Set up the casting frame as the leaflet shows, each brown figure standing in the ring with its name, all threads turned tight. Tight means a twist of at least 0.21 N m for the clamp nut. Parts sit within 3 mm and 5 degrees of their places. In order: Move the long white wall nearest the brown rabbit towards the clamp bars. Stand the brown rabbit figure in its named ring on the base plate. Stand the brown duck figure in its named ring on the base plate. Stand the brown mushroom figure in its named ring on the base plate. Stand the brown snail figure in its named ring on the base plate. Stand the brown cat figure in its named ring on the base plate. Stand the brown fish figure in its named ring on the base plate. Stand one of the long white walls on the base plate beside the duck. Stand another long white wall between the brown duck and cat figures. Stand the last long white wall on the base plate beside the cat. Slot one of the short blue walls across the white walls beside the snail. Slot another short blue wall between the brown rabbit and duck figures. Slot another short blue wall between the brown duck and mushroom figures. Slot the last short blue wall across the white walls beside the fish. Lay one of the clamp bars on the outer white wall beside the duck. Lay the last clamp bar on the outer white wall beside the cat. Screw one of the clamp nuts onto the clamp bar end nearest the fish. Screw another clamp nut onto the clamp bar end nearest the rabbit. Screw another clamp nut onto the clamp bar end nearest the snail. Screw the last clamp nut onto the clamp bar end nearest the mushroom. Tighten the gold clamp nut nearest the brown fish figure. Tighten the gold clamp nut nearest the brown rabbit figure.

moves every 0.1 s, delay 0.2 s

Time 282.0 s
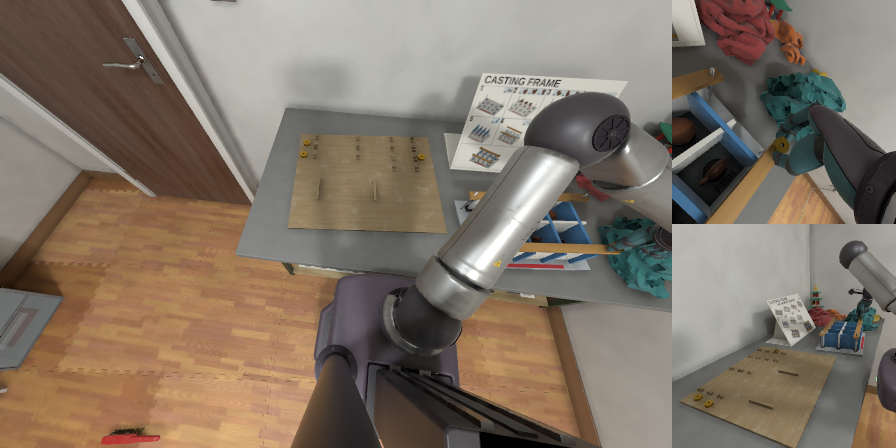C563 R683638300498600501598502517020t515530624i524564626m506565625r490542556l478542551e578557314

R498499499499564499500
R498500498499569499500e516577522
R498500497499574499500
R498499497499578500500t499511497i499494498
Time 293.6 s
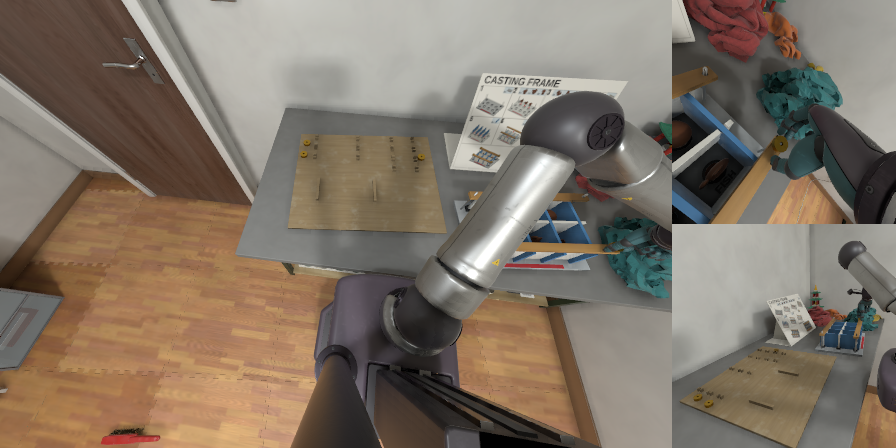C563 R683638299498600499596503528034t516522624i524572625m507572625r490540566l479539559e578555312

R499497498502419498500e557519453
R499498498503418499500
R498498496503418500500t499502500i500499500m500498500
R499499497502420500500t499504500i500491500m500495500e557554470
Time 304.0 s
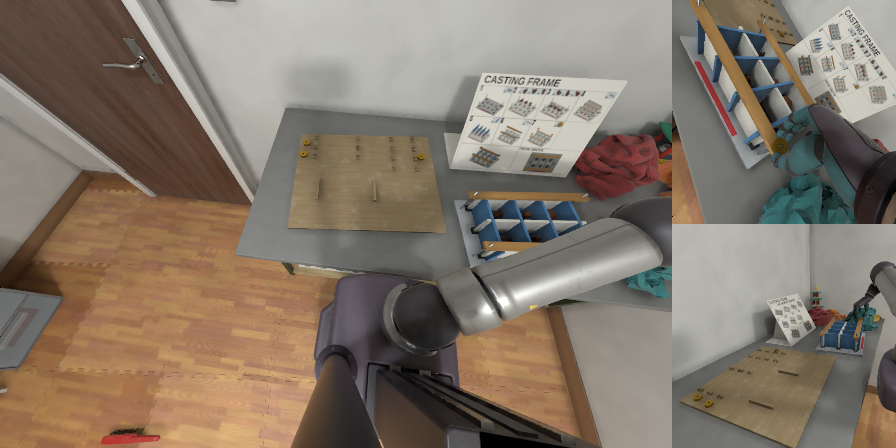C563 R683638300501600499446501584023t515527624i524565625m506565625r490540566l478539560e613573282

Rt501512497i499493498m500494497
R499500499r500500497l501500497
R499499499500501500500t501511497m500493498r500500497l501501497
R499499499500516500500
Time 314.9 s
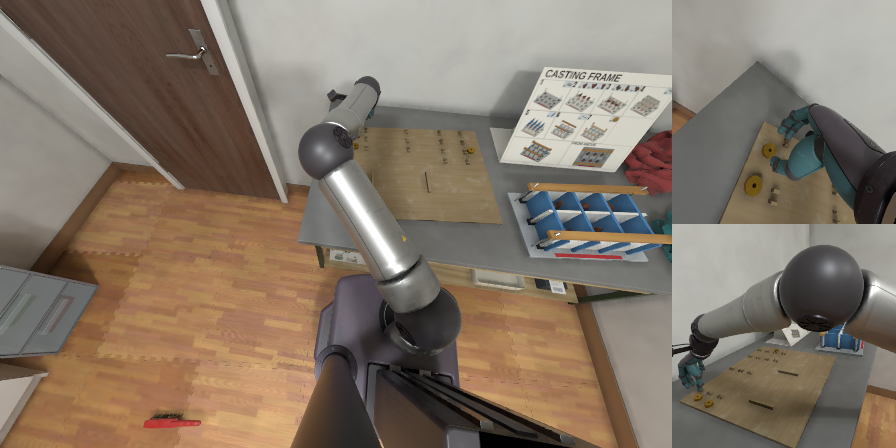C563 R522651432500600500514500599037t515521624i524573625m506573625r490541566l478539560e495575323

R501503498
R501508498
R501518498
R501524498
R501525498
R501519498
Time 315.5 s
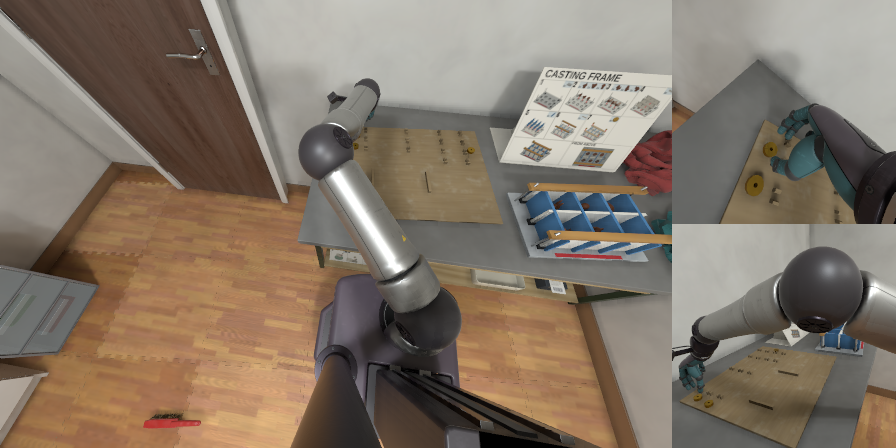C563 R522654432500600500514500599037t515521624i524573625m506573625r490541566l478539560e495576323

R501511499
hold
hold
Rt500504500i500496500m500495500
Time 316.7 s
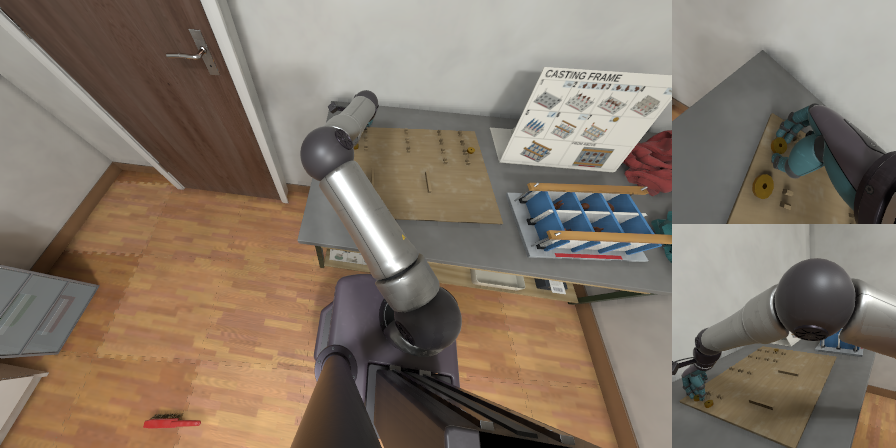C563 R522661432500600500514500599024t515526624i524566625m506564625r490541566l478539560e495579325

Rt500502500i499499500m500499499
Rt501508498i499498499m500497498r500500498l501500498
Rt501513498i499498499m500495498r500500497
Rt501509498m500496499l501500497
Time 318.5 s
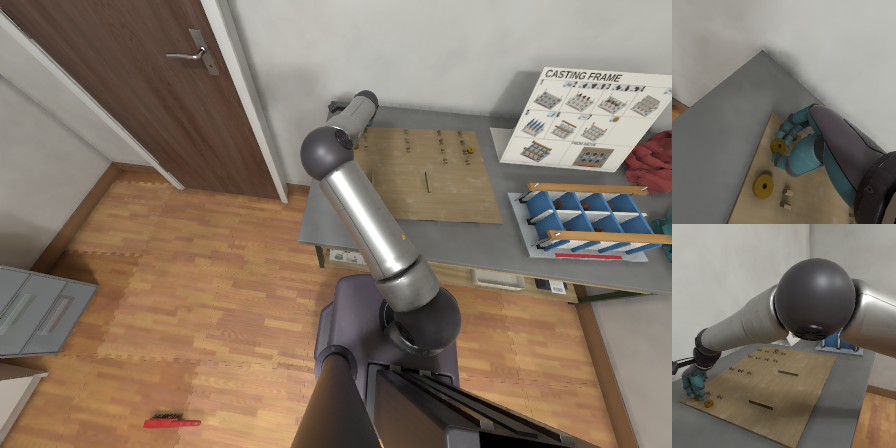C563 R522661432500600500514500599019t515528624i524563625m506561625r490542556l478541551e495579325

R529453482r500501500
R546441474500499500500m499493497
R560437466e526449481
R570442461e532449480
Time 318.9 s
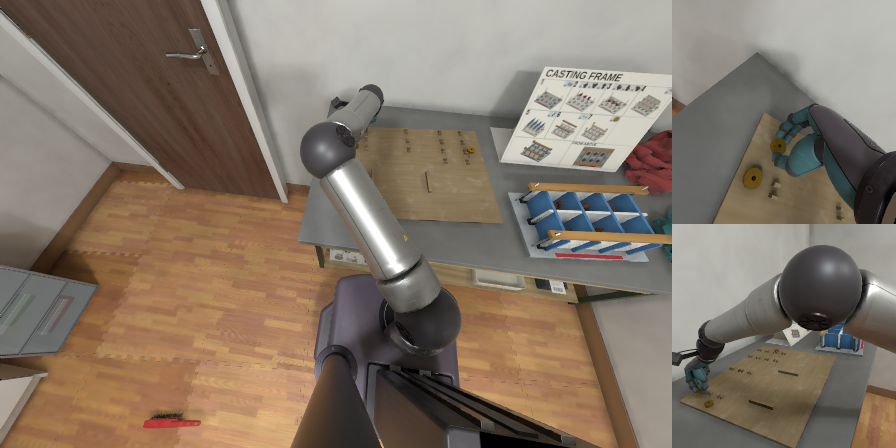C564 R526654429500600500514500599019t515528624i524563625m507561626r490543556l478542551e496573322

R575451457499499500500e535454481
R577467456499498501500e538461485
R577481455e540468489
R577492455500498500500e541474492
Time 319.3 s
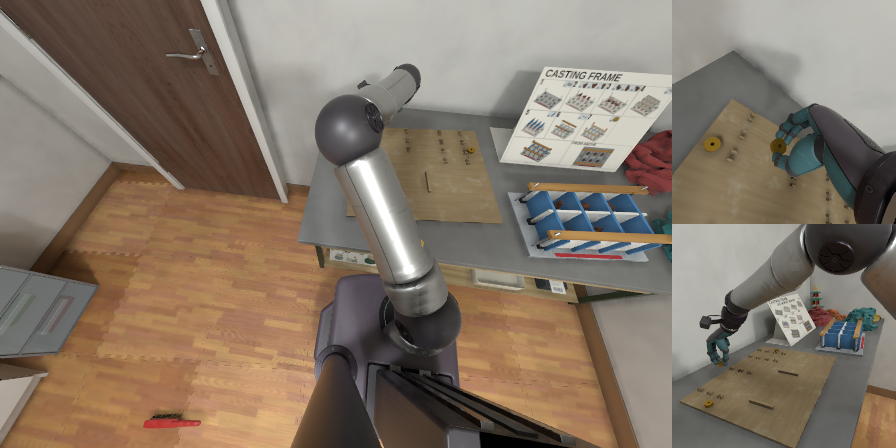C563 R546636418500600500514500599019t515528624i524563625m506561625r490543556l478542551e505557316

R577497455e542479494
R577498455500498500500e543483496
R577499455e543487498
R577499455e544491500
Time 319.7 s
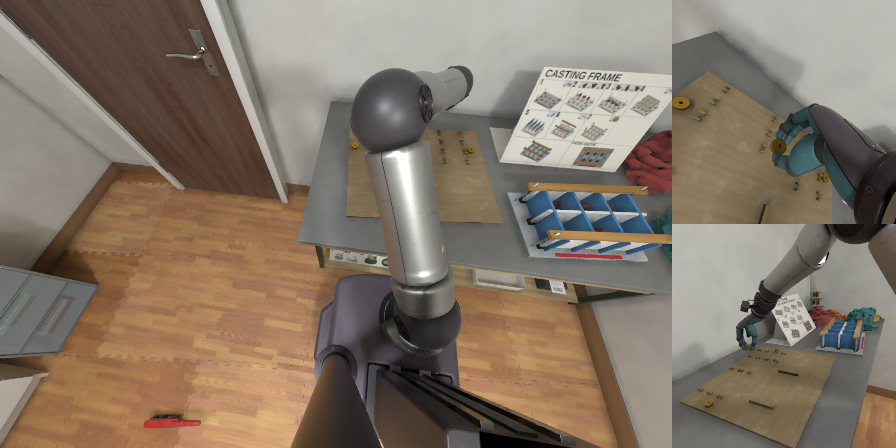C563 R570631404500600500512500599019t515528624i524563625m506561625r490543556l478542551e518548313

R578499455500499500500e544495502
R578499455500499500500e545498504
R577499455e546502506
R577499455500498500500e547505507
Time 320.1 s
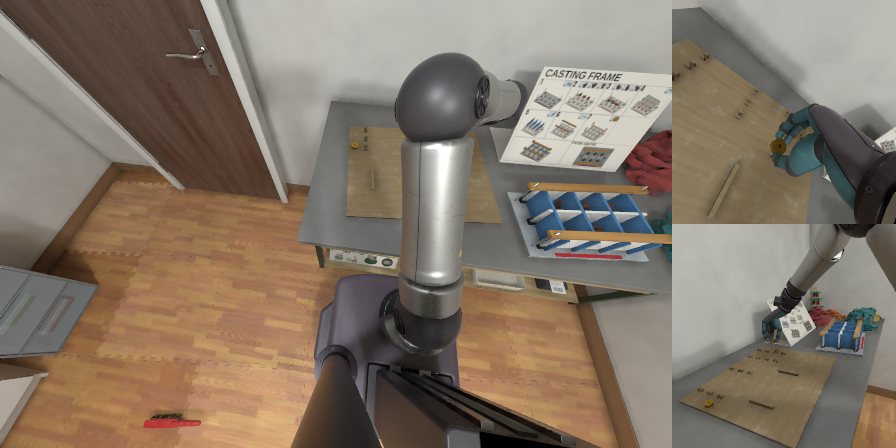C563 R594631390500600500510500599019t515528624i524563625m506561625r490543556l478542551e531544312

R577499455e549508507
R578499455e552512506
R577499455500499500500e554514505
R576500456500499500500e556517503
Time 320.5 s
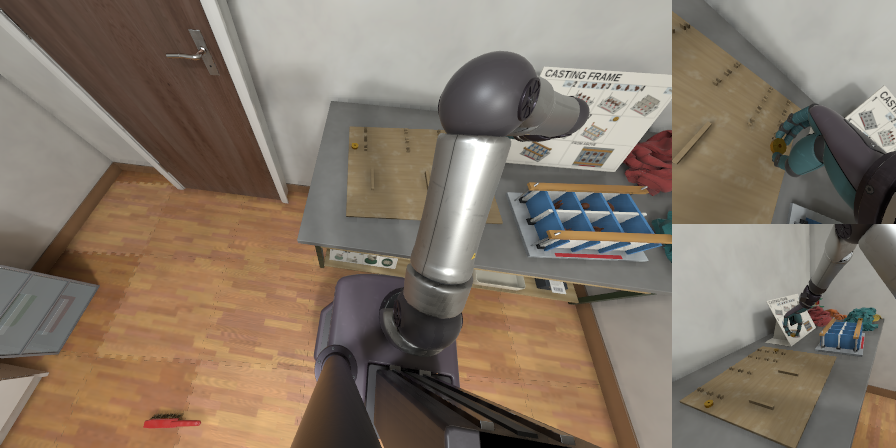C563 R617631376500600500508500600019t515528624i524563625m506561625r490543556l478542551e546545314

R572500458e556519501
R563500462500499500500e550519499
R552500469
R535499478t502512497m500494498
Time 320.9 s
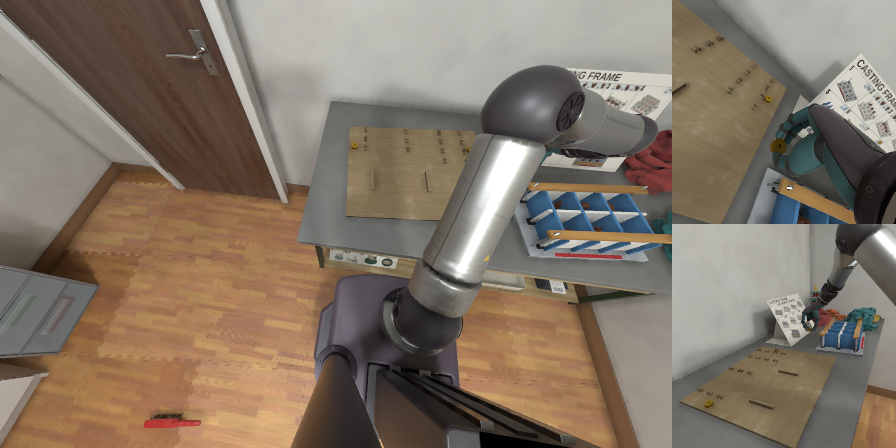C563 R641631362499600500507500600019t515528624i524563625m506561625r490543556l478542551e563550315

R521500486
hold
hold
hold
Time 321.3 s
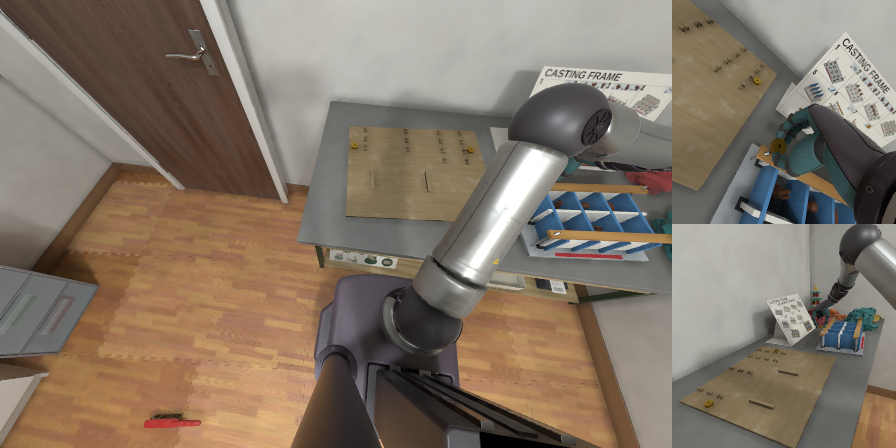C563 R655631354499600500506501600019t515528624i524564625m506561625r490543556l478542551e573554314

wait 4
R498499500500499500500
hold
hold
hold
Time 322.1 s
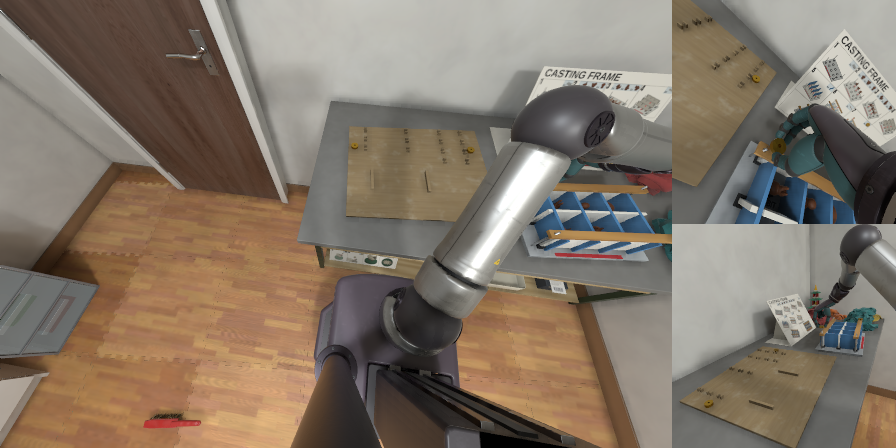C563 R656631353500600500506500600019t516528624i524564625m506561626r490543556l478542551e574554313

R499499499
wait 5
R497502497
R494505496501501499500
R493507495
R494507496
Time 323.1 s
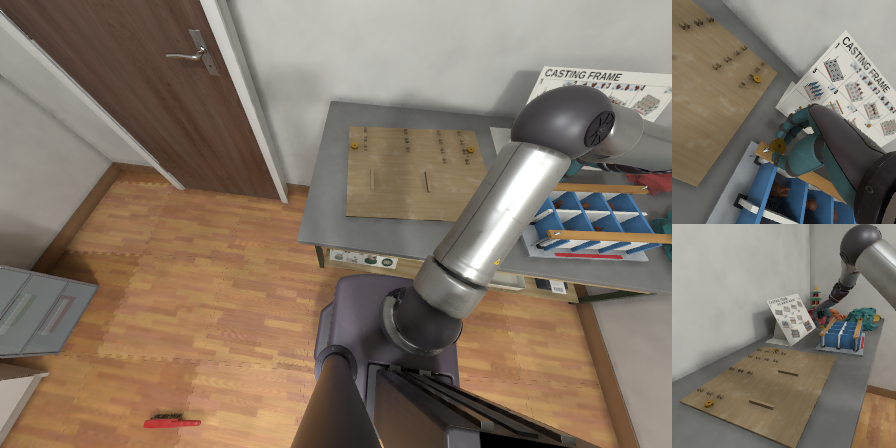C563 R655632353500600499506501600019t516528624i524564625m506561626r490543556l478542551e574554313

hold
R498503498
hold
hold
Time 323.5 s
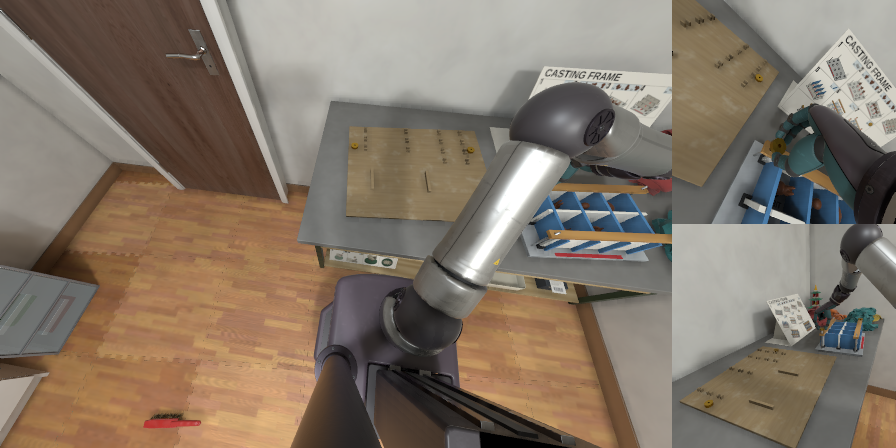C563 R654634352500600500506500600019t516528624i524564625m506561626r490543556l478542551e573553313

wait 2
R500500499
R500501500
R501502500
R501502500
R500503500
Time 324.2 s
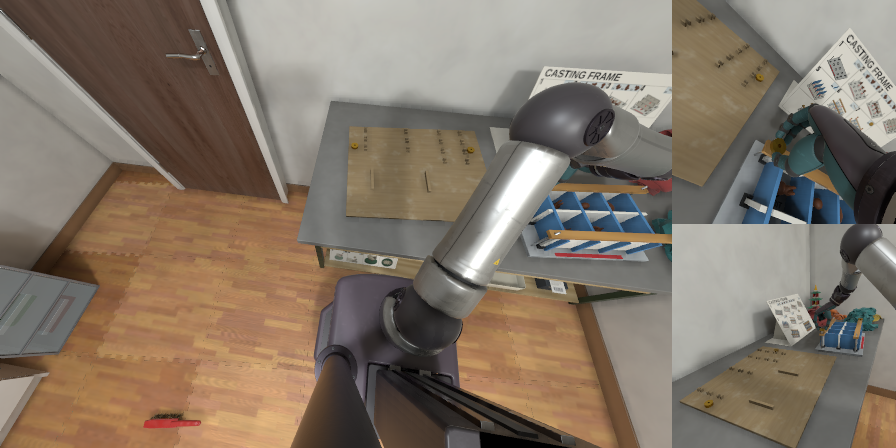C563 R654634352500600500507500600019t516528624i524564625m506561626r490543556l478542551e573553313

R499503499
R499503499
R499503499
R499503499
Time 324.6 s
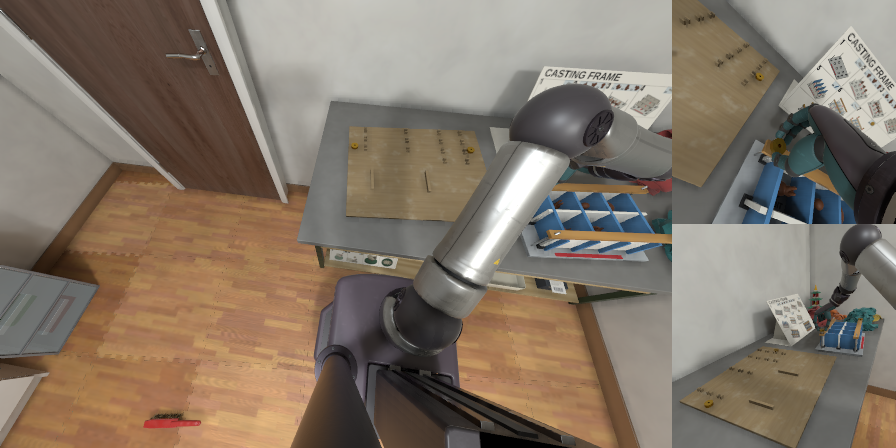C563 R654636353500600500506500600019t516528624i524564625m506561626r490543556l478542551e574554314

R499503499t500512497
hold
hold
R498501498500521500500e480495506
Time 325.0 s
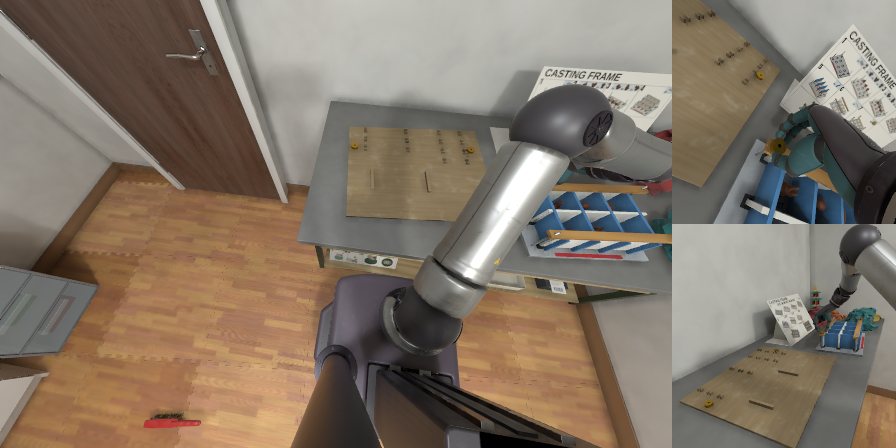C563 R654637352500600500507500600019t516528624i524564625m506561625r490543556l478542551e574554314

R498502497499543501500
R497501498499561501500
R498500499500567500500e438503525
R498500499500566499500
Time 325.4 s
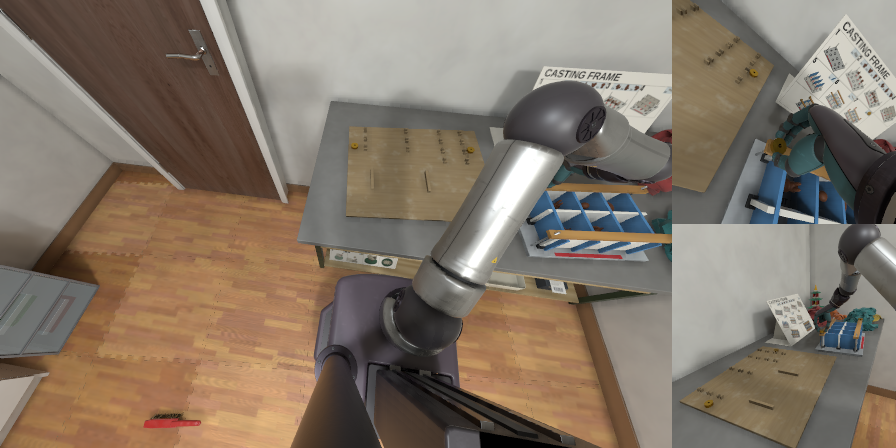C563 R654637352500600500523500597019t515528624i524563625m506561625r490543556l478542551e569553315

R498500500500564499500e437536543
R498500500500562499500
R498500501500561498500e449572550
R498500500500562498500
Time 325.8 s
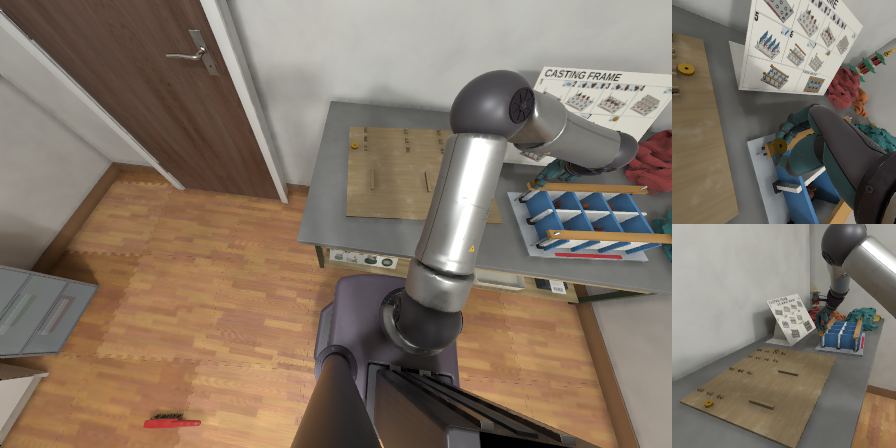C563 R654637352498600499581502559019t513528624i524563625m506561626r490543556l478542551e552556324

R498502500499564498500t504511497m500493497
R498502499499567499500e500582531
R498502499499570499500
R499502499499572499500
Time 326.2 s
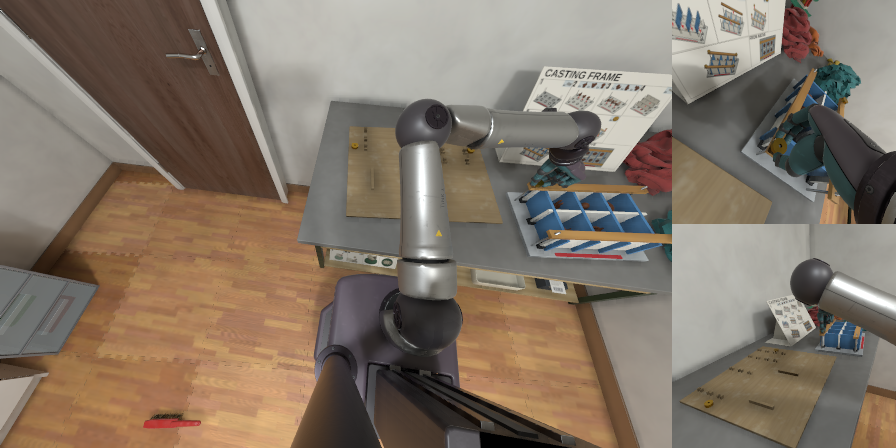C563 R654637352499600500600501497019t513528624i524563625m506562626r490543556l478542551e539578338

R499502500499573499500e556537503
R499502500499562499500t501505499i499497499m500497499
R499501501498544500500t500499500i500501500m500500501
R500501501499511500500t500498500i500503500m500502500
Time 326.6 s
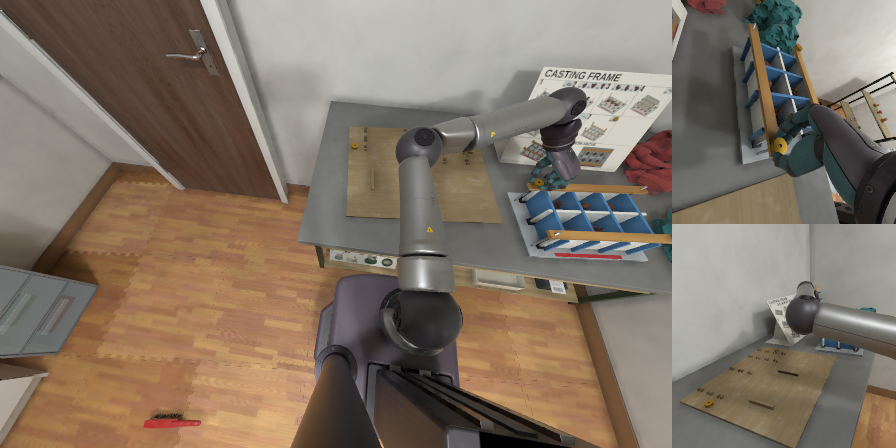C563 R653637352499600501570501429019t514528624i524563625m506562625r490543556l478542551e548596344

R500500500500474501500t501496500i500504500m500504500e475497503
R499498498501446501500t501493500i500507500m500509499r500498502l500499502
R498497497500430500500t501495500i500505500m500509499r500497504l500499503
R498497496500427499500t501498500m500508499r500498507l501497504e450455491
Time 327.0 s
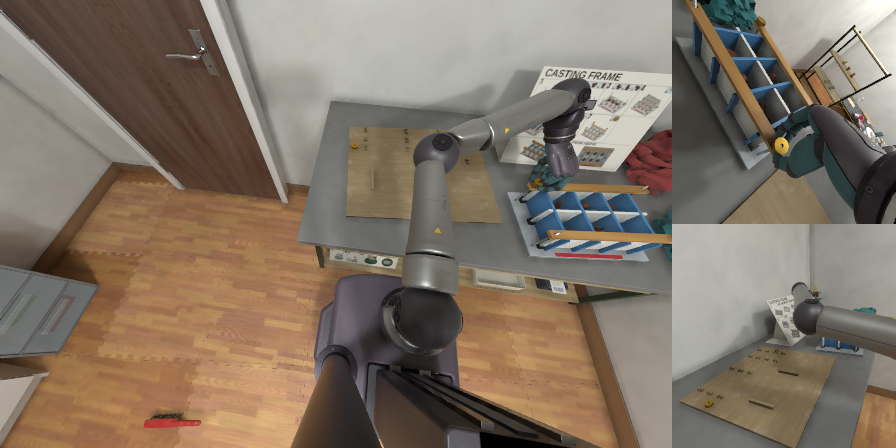C563 R653638352500600500550500414024t514526624i524566625m506565626r490543556l478542551e555598343

R498499497500429498500m500502500l501499505e468442483
R499499498500433497500m500499500r500500504
R500498499500436497500m500497500r500500502l500500503
R500497500500439498500m500498500r500500502e528418455
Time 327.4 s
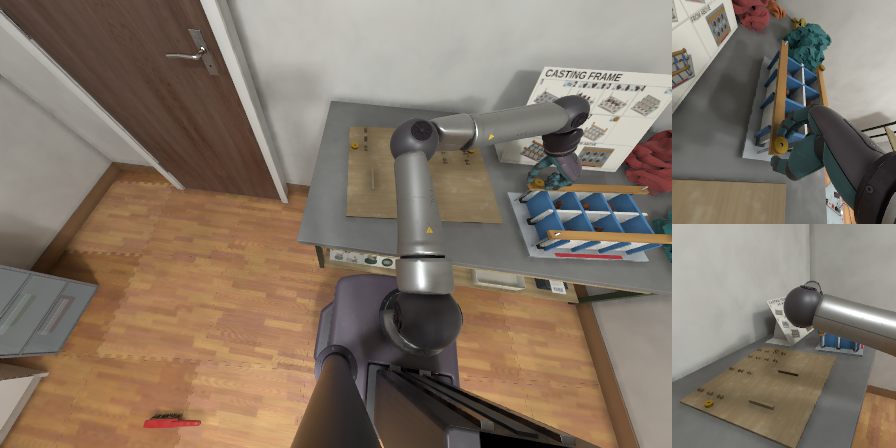C563 R653637352497600501596503472036t515522624i524571625m506574625r490540562l478539555e540586341

R501496500500439499500r500500502l500500502e543426449
R501495500501439499500e552441449
R501496499502435499500e560458453
R501496499502429499500e566476460
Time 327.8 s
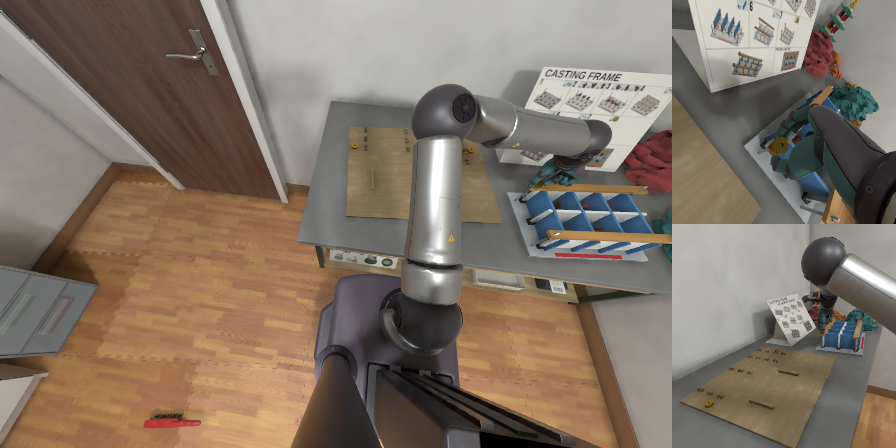C563 R653637352498600499592502539034t515522624i524571625m506571625r490540565l478539559e545562329

R501497498503424499500e570495469
R501497498503420499500
R501498497503419500500
R500498496502419501500e570537490
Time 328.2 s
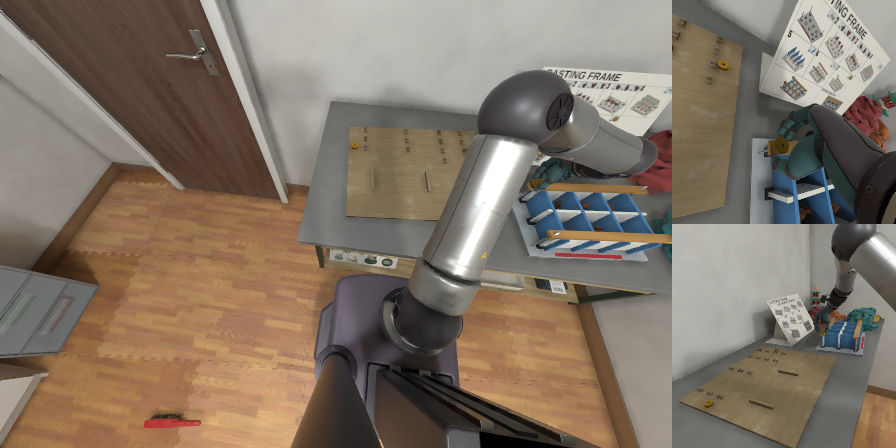C563 R653637352499600497543503590034t515522624i524571625m506571625r490540566l478539559e564552316

R500500496502419502500t500509500i500495500m500495500e566549494
R500501497501419502500e562559498
R500503498501430502500t500503500i500495500
R499502498500453502500t500497500i500495500m500495500
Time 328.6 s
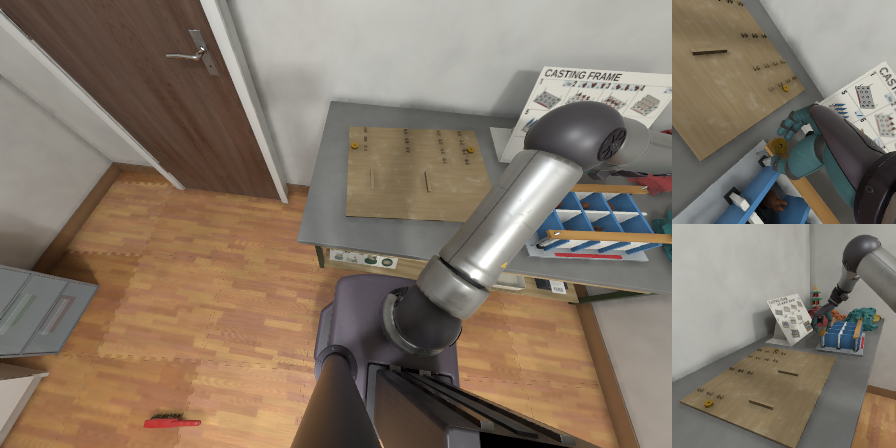C563 R653637352501600499458502591032t515523624i524570625m506570625r490540566l478539559e585561312

Rt500501500i499499500m500499500
R499499498500490501500t500507499i499498499m500498499r500500499l501500499
R499499498t501510498i499497499m500498499r500500497l501500497
Rt500507498
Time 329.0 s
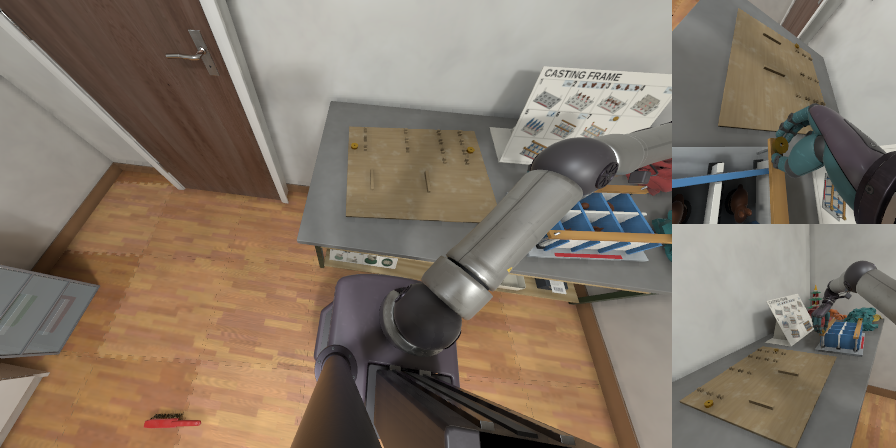C563 R653638352500600500414500550024t515526624i524565626m506565625r490540566l478539559e597575312

Rt500507498m500497499r500500497
R499499499500511500500i500496499r500500497l501500498
R499498498500533500500t500508499i500495499m500496499l501501498
R498498498500555499500r500500497l500501498e463454501
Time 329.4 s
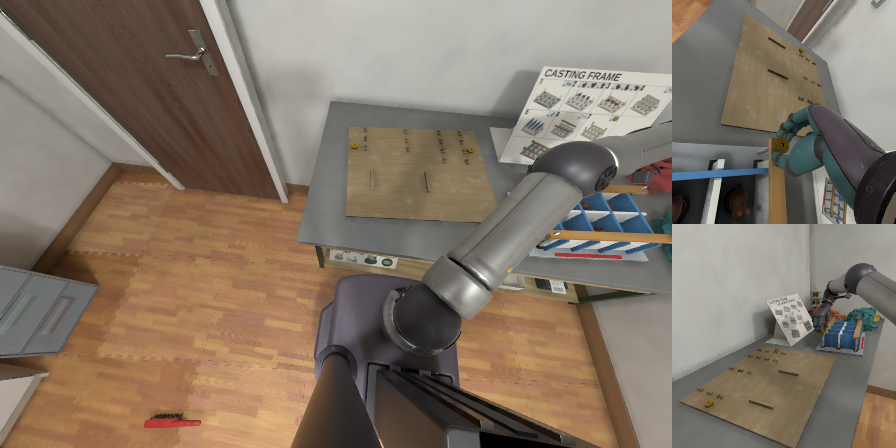C563 R653638352500600500412500548022t515529624i523565625m506565625r490540563l479539557e598576311

R498498498500570499500t501508498m499495498l500500498
R499498497500577499500t502511498i499495499m499494498r500501497l500500498e441449504
R499498497500579500500t502512497i499495499l500501498
R499498497500579499500t502513496m500494498r500501498l500501498e432464508
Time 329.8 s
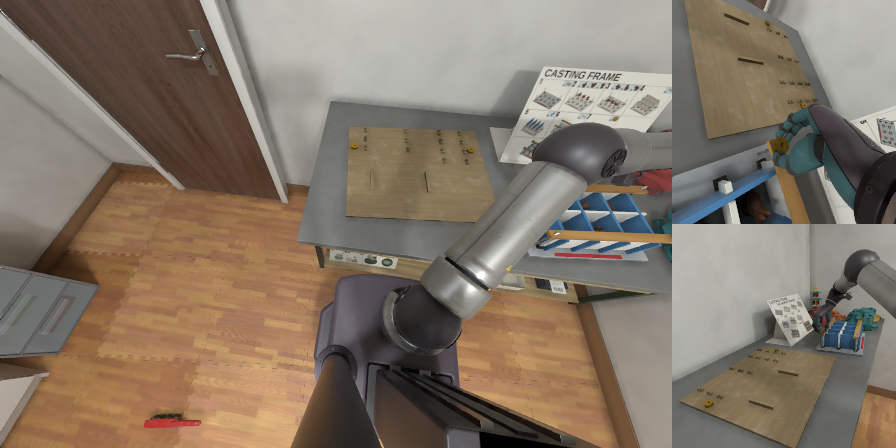C563 R653638352500600499443501582021t514529624i524564625m506565625r490540560l479540554e590565312

R499498498500580499500i499494498r500501498
R499497499500577499500t502512497l500501499e429488520
R500496500501572499500r500501499l500501499e431506530
R500496501500567498500e433528542
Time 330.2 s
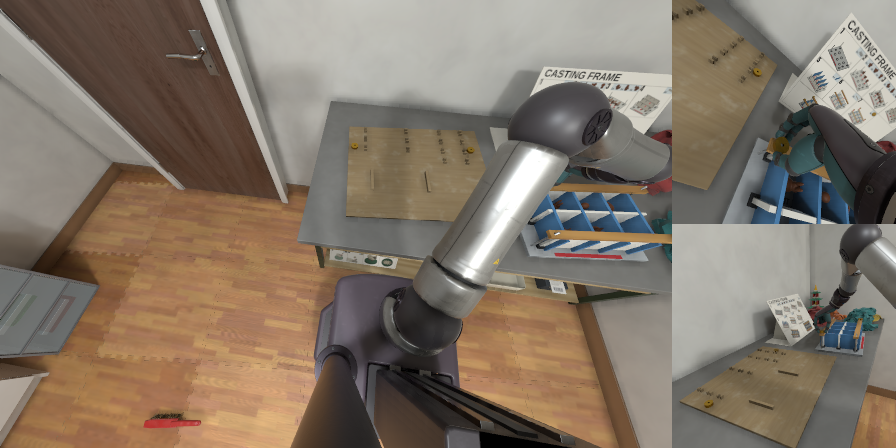C563 R653638352499600499525501597020t515529624i524564625m506565625r490541557l478541552e570552314

R500496501500563498500e436547549
R499496502499561498500e442565552
R499496501500561498500e454578550
R499498500500562498500e469584544
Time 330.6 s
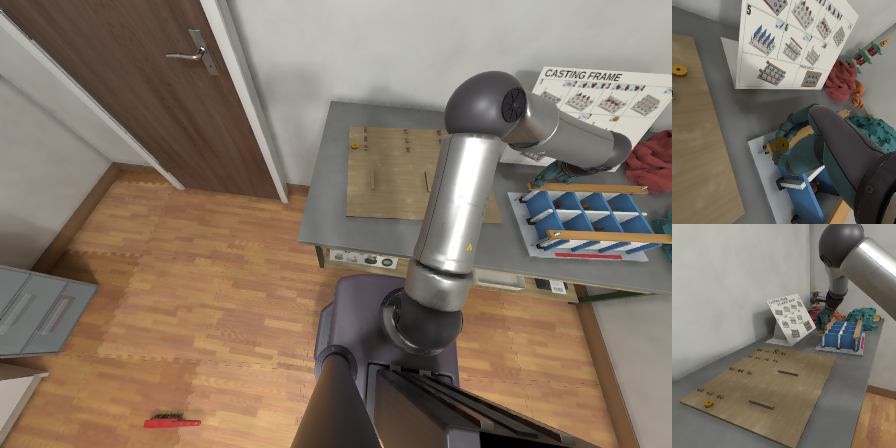C563 R653638352498600500580502560020t515530624i524564625m506565625r490542556l478542551e550557325

R499499499500565498500
R499499498499569498500
R500500498499573499500e531561516
R500499498499577499500
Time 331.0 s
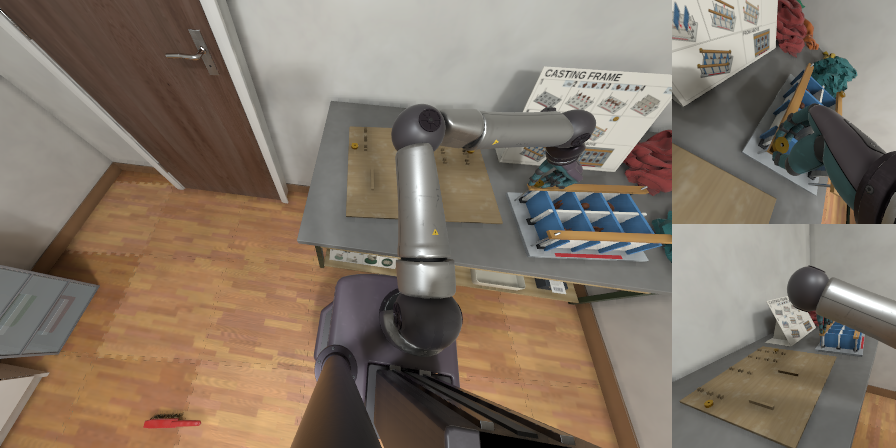C563 R653638352498600500599502489020t515530624i524564625m506565625r490542556l478542551e538581340

R500499498499572499500t501507498i499496499m500496498e565530500
R500499498499554499500t500501500i500499500m500499500
R500498499499525500500t500498500i500502500m500502500
R499497498500485501500t500497500i500504500m500504500
